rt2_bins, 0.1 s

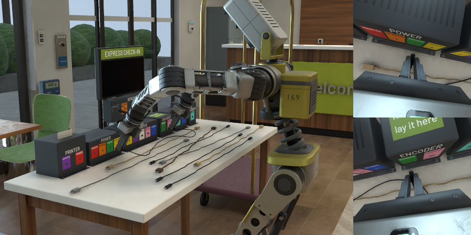R 551 -144 56, 50 -2 -86, -4 -100 -1, 10. L 569 280 56, 50 -2 -86, -4 -100 0, 10. Base. Camera -417 1743 523, 44 -88 -20, -89 -45 0

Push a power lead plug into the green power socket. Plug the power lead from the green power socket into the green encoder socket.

0 133 128 128 128 128 128 254 133 129 128 128 128 128 254 128 128 128
